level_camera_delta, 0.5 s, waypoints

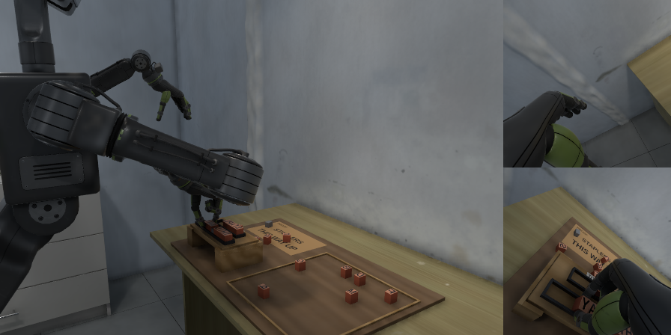R -123 367 1037, 5 100 2, 86 -5 51, 9, tips 15 29 124, 15 61 125, 6 45 63, -10 43 56, -22 42 50. L -282 108 1430, -1 100 0, -81 -1 -59, 96, tips 15 12 123, 21 -106 124, 4 -106 125, -13 -107 122, -28 -104 102. Base. Camera 462, 0 20 98, 100 1 0

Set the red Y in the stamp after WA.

R500497500500500500508t500495500i500505500m500500500r500500501l500500501 L500500500 B500500500
